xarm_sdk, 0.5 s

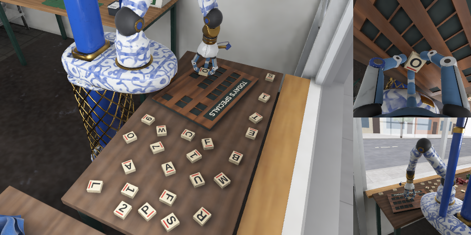R 320 174 72, -8 6 -99, 11 -99 -7, 38, tips 0 -22 145, 27 12 146, -27 12 146. Base. Camera 658 -837 777, -31 65 -69, 90 43 0
arm.set_servo_cartesian([320.2, 173.9, 72.1, -175.9, 4.3, 6.4])
arm.set_gripper_position(229)
arm.move_thumb(0.0, -22.2, 144.8)
arm.move_index(26.8, 12.4, 146.0)
arm.move_middle(-26.9, 12.4, 145.9)
base.move(0.0, 0.0, 0.0)

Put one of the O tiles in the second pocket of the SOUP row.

arm.set_servo_cartesian([287.2, 254.4, 67.0, -175.0, 5.0, -12.3])
arm.set_gripper_position(139)
arm.move_thumb(0.0, -22.5, 144.7)
arm.move_index(19.3, 11.0, 144.1)
arm.move_middle(-19.4, 11.1, 144.1)
base.move(-0.1, -0.1, 0.0)
